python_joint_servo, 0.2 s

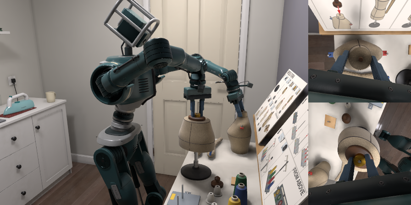R joints 119 24 -111 111 -67 74 134, 381 -57 1089, 0 0 -100, -83 -56 0, 27. L joints 98 52 -107 96 -98 62 36, 556 260 1014, 35 -6 -94, -19 -98 0, 55. Torso joints 464. Base. Camera 607 -1141 1437, -36 90 -26, 93 36 -2
right.servo_j([2.080, 0.416, -1.943, 1.936, -1.170, 1.285, 2.344])
right.gripper.move(0.027)
left.servo_j([1.712, 0.903, -1.859, 1.675, -1.718, 1.091, 0.634])
left.gripper.move(0.055)
torso.move(0.464)
base.move(0.000, 0.000, 0.000)

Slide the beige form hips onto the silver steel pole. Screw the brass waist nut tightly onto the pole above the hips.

right.servo_j([2.076, 0.413, -1.948, 1.931, -1.169, 1.286, 2.349])
right.gripper.move(0.021)
left.servo_j([1.711, 0.900, -1.860, 1.672, -1.717, 1.092, 0.633])
left.gripper.move(0.040)
